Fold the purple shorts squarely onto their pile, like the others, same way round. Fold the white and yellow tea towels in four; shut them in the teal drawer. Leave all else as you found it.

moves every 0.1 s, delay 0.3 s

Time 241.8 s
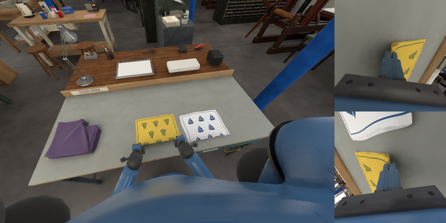C555 R522699327487575565515566427002e571642222 L452698313487575565485434574003e438643199 E489555

R500500499
L500500500
L500500500501500500500
hold
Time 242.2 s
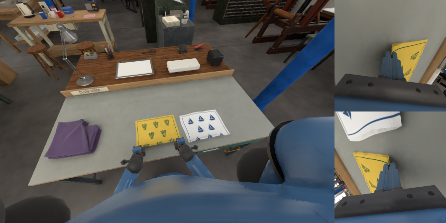C555 R523701325487574566515567427002e573642220 L452700310487575565485434573003e436642197 E489555

hold
hold
hold
hold
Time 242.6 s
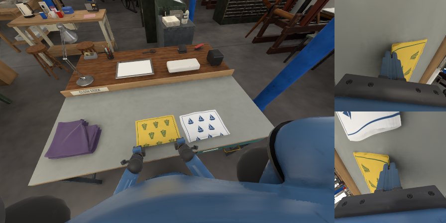C555 R522700325487574566515567427002e573642221 L452700310487574566485433573003e436642197 E489555

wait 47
R500499500500500500505 L500500500500500500510
L500499500500500500505
R500499500501500500508 L500499501500500500509
R500499500
R500498500500500501506 L500499500500500500505
hold
R500498500 L500499500500500500505
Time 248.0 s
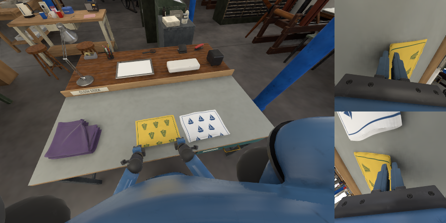C555 R522700325487574566515567428010e573641220 L452700311487574566485433573005e436642197 E489555

L500499500
R500499499500500500503 L500498500
R500499499
R500499499 L501499499499500500500
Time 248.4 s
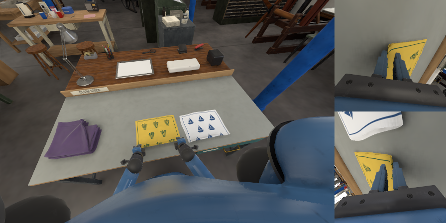C555 R522699325486574566514567427016e573641220 L452700311487574566485433573018e436642197 E489555

R501499497499500499500 L501499497
R501499495498500499500 L501499495498500500503
R501499493497500500500 L501500492497500500500
R502500492497500500500 L502500492498500499500
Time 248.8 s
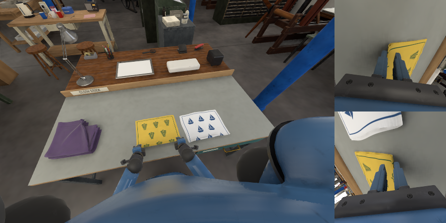C555 R522699324487574566514567427019e574641220 L453699310487575565485434573018e436642197 E489555

R502500492498500499500 L502499492498500499500
R501499492498500499500 L502499492497500499500
R502498492497500500500 L502499492497500499500
R502498492497500500500 L501498492497500500500
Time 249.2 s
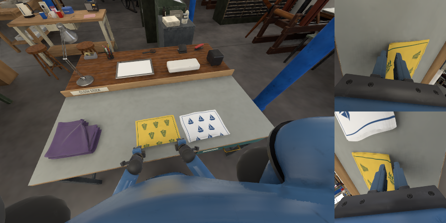C555 R523699321487577563515564425019e575641219 L453699307487577563485436575021e435642196 E489555

R501497492497500499500 L501497492497500500500
R501496493496500499500 L501496493497500499500
R501496496496500499500 L501495496496500499500
R500495498497500499504 L501494498496500499503
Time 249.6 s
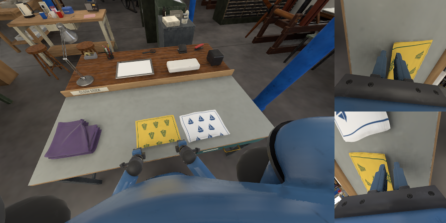C555 R524698317488579559515561422019e576640218 L454698303488580559484440578021e434641195 E489555

R500493499497500500500 L501493499497500499500
R500492500496500500506 L500492500497500499505
R500490500496500499500 L500490500496500500500
R500488500496500499503 L500488500496500500500
